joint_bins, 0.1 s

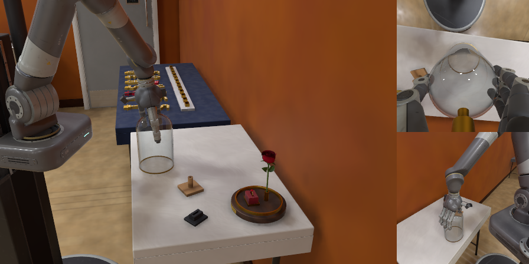R joints 16 24 70 133 -55 47 -43, 341 285 162, 10 4 -99, -44 90 0, 133, tips 0 -77 176, 30 73 178, 0 79 178, -30 73 178. Torso joints 768. Camera 754 -898 725, -18 89 -42, 98 20 0

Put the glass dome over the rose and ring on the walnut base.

131 126 132 127 131 131 124 197 128 128 128 128 128 128 128 128 128 128 128 128 128
